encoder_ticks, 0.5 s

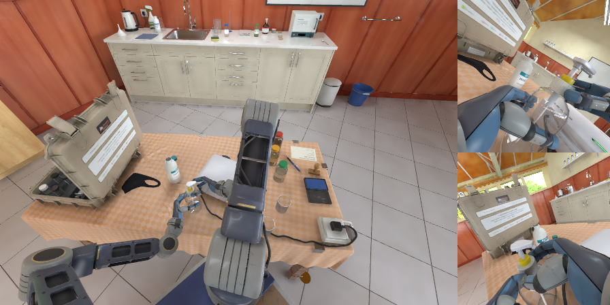R joints 52 62 6 133 102 72 -117, 559 -205 148, 28 90 -33, 95 -30 0, 30, tips 13 19 104, 20 62 105, 5 62 105, -8 34 54. L joints 24 106 46 120 -48 -63 23, 566 -198 83, 7 -99 -10, -100 -7 0, 64, tips 13 3 105, 18 -75 108, 4 -72 106, -10 -73 103. Torso joints 597. Camera 124 -51 829, 54 -44 -72, -63 -77 0
2644,2748,2117,3559,3205,2866,713,30,13,19,104,20,62,105,5,62,105,-8,34,54,2326,3257,2576,3408,1503,1329,2311,64,13,3,105,18,-75,108,4,-72,106,-10,-73,103,597

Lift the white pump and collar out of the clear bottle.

2537,2762,2082,3279,2781,2915,1000,15,14,34,100,19,51,103,5,53,103,-8,34,51,2325,3260,2574,3404,1502,1330,2312,49,12,-52,95,17,-56,108,4,-57,103,-10,-66,103,596
